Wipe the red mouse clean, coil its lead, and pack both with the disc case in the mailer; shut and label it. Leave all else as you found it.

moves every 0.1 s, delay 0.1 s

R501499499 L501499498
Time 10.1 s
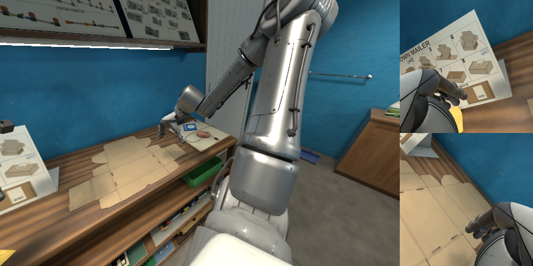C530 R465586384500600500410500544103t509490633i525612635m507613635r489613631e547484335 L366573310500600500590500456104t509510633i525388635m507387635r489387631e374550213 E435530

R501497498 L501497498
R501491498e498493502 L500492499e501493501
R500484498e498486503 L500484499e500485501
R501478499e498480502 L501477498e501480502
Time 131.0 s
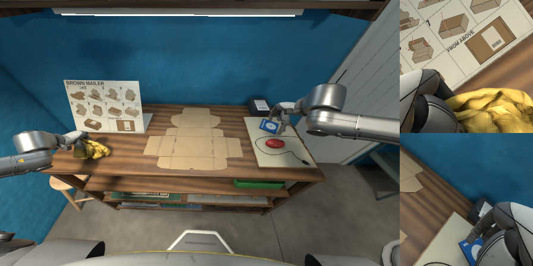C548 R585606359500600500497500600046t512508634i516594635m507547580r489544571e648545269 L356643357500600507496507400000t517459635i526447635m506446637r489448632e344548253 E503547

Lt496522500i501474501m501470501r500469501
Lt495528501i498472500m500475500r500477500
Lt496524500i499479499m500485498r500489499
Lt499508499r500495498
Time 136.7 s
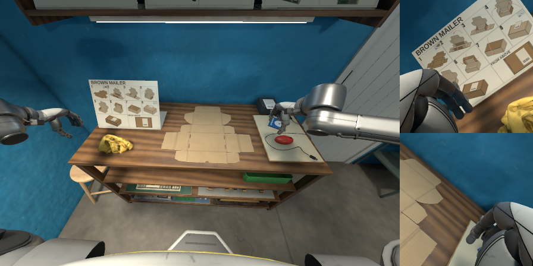C548 R584607359500600500497500600046t512508634i516594635m507547580r489544571e647544268 L356610357500600507496507400050t513482634i525416635m507416635r489416631e347522248 E503547

hold
hold
L503498500
hold
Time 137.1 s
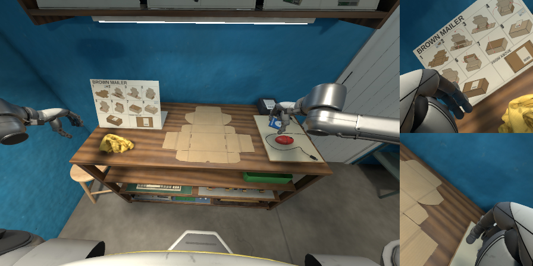C548 R585606359500600500497500600046t512508634i516594635m507547580r489544571e648544269 L356611357501600507496507400050t513482634i525416635m507416635r489416631e348523249 E503547

L500499498i500500501
Lt499504501i498494502m499507497r500502499
Lt498513502i496484502m498523484r499519491
Lt496522500i494480500m499534463r499536472
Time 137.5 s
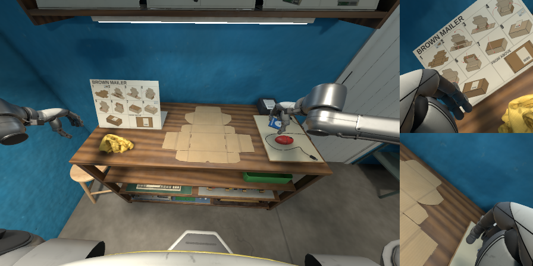C548 R585606359500600500497500600046t512508634i516594635m507547580r489544571e648544269 L356610357500600507496507400052t513485634i524412637m506421633r489418631e348522249 E503547

Lt497522498i494480498m501527454r500536452
Lt498515497i495487497m502513464r500520452
Li497493498m501503482r500504472
Lm500501494r501499490
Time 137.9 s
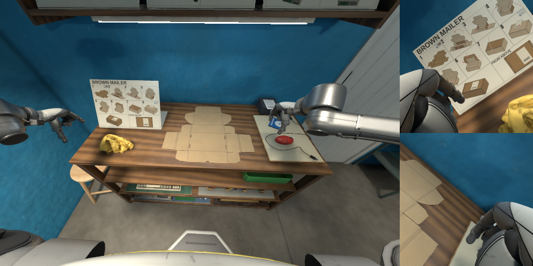C548 R585606359500600500497500600046t512508634i516594635m507547580r489544571e648544269 L356610357500600507496507400071t509508633i517389635m507453584r488457578e348522249 E503547

Lt500501500m500500498r501500496
hold
Ri500501500
Rt499496501i500506501
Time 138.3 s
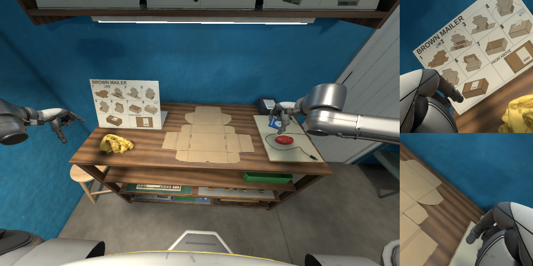C548 R585606359500600500497500600046t512508634i516594635m507547580r489544571e648544269 L356611357500600507496507400074t509510633i516388634m507453581r489456572e348522249 E503547

Rt498489501i500512500
Rt497485500i500515499
Rt498487498i500511498
hold
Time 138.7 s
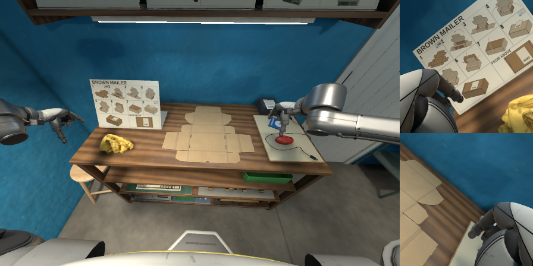C548 R585606359500600500497500600067t509494634i516609635m507547580r489544571e648544269 L356611357500600507496507400074t509510633i516388634m507453581r489457571e348522249 E503547

hold
hold
hold
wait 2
R493510512498500500500t501507501i500499500 L528501502498501500500t501494501i500506501
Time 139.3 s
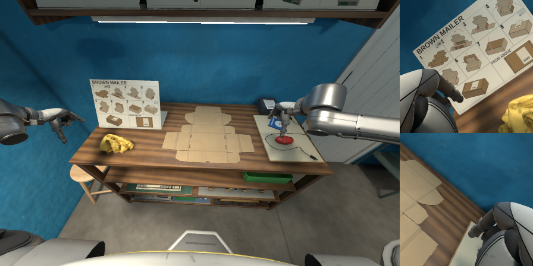C548 R585606359500600500497500600071t509490633i516608635m507547580r489544571e648544269 L356611357500600507496507400074t509510633i516388634m507453581r489457571e348522249 E503547

R484520525497500500500t501510501i500496500 L556503505496501500500t501491501i500510501
R481526531496500500500t502512501i500494500 L568504508495501501500t502489501i500512501
R481526531496500500500t502511500i500495498 L568504507494502501500t502489500i500511500
R480524530497501500500t502511497i500499498 L568503505494502500500t502490498i500510497
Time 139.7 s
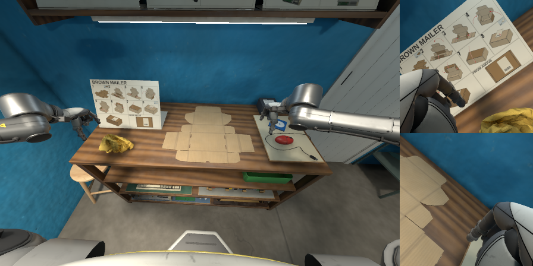C548 R578615369500600495497505600055t511501634i516599638m507547580r489544571e643551280 L378612359500600501495501400057t510500634i516400636m507453581r489457571e347529253 E503547

R480523529497501499500t502511494i500499498 L567502505495502500500t502490495i500510494
R481524528497500499500t503510491i500497499 L566502506495502500500t502490492i500510491
R481524529497500500500t501505494i500493496e472517532 L567504506495502500500t502491491i500504495e514541551
R481524531497500500500t501503495i500490492e469515532 L568504506495502500500t501496495i500504495
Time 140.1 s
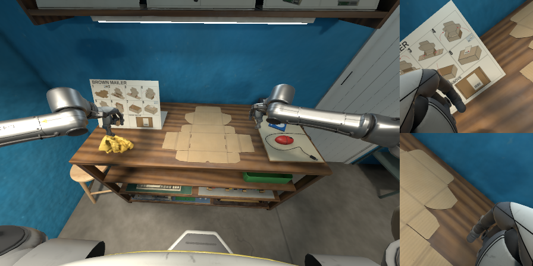C548 R570625382500599488498512599039t514515627i516596635m507547580r489544571e633560295 L407614361499600493492493401036t513486628i516414628m507453581r489457571e347547268 E503547

R480524531498500500500t501502497i500490490e467517530 L567503506495502501500t501497496i500503496
R481524529498500500500t500502501i500498500e466517528 L566503506494502501500t500498502i500503500m500500499
R481524529497501500500t501509499i501493501m500500498r500500498 L566504506494502500500t500490500i501511498m500500497r500500498
R481524530497501499500t500499500i500498497m500499500r500500501 L563505507495502500500t500501500i500500499m500500499r501500500
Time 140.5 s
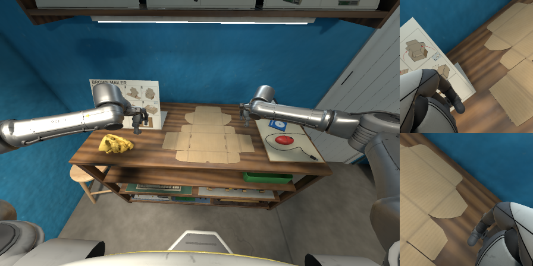C548 R562636394500599483498517598032t514518624i516586629m507547580r489544571e620566307 L435616363498599485490485402030t514482625i516417625m507453580r489457571e358561291 E503547

R481524529498500499500t499501501i500497498r500500501 L558505509495501500500t499499500i500502499r500500499
R483523525498500500500t500506500i501492497m500500498r500500498 L548508513496501500500t499504498i499494500m500500502r500500501
R487523519t500498500i500502499m500501501r499500500 L539510517498501500500m500500501
R492522510500500500500t499499500i500501499m500500501r499500500 L528513521
